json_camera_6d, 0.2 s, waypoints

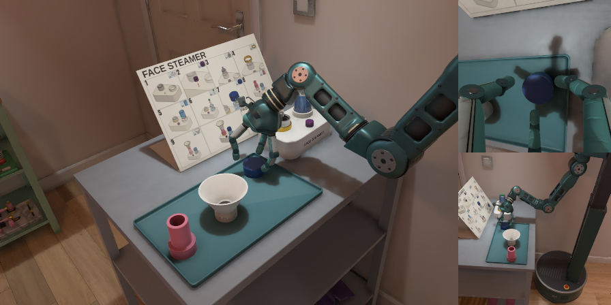R 65 11 968, -17 84 52, 98 9 18, 75, tips 0 -45 152, 40 23 153, -40 23 153. Base. Camera 601, -9 -83 -55
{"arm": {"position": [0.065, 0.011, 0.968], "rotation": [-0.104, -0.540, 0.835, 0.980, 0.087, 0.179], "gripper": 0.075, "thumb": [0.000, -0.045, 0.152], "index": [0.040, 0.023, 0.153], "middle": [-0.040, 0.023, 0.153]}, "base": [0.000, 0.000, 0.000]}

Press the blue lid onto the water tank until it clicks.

{"arm": {"position": [0.067, 0.026, 0.979], "rotation": [-0.104, -0.541, 0.834, 0.980, 0.088, 0.180], "gripper": 0.066, "thumb": [0.000, -0.040, 0.152], "index": [0.035, 0.020, 0.153], "middle": [-0.036, 0.020, 0.153]}, "base": [0.000, 0.000, 0.001]}
